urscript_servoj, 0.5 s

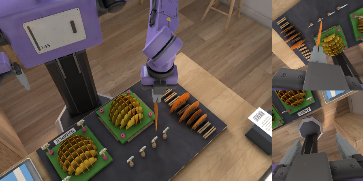R joints 153 59 60 127 91 116 -157, 340 -199 302, 0 0 -100, 0 -100 0, 94. L joints 146 24 35 87 -11 -91 32, 536 194 268, 1 0 -100, -44 -90 -1, 1. Torso joints 763. Base. Camera 847 -24 847, -51 24 -82, 44 90 -1
servoj([2.6765, 1.0232, 1.0556, 2.2168, 1.5939, 2.0175, -2.7390]) # right
rq_move(0) # right
servoj([2.5460, 0.4210, 0.6124, 1.5220, -0.1948, -1.5968, 0.5662]) # left
rq_move(251) # left
set_torso([0.763])
set_base([0.000, 0.000, 0.0000])

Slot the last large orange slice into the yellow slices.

servoj([2.6770, 1.0218, 1.0569, 2.2154, 1.5951, 2.0181, -2.7390]) # right
servoj([2.7033, 0.2765, 0.5764, 1.7091, -0.0658, -1.4451, 0.9897]) # left
rq_move(255) # left
set_base([0.000, 0.000, -0.0003])
